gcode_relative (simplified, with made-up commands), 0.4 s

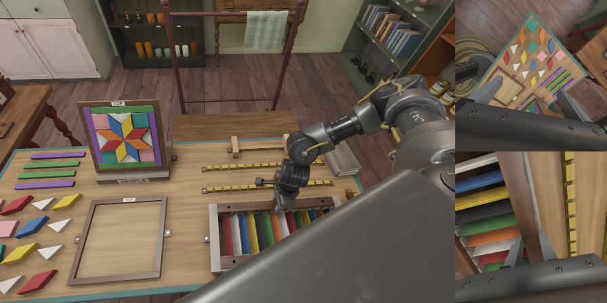R 339 -319 68, 1 2 -100, 92 -38 0, 31. L 640 516 431, -1 -1 -100, 99 11 -1, 110. Camera 141 5 804, 52 -30 -80, -46 -89 3

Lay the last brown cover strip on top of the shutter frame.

T1 G91 G1 X0.0 Y-2.4 Z-4.3 A-0.8 B0.1 C-0.5 S0.4
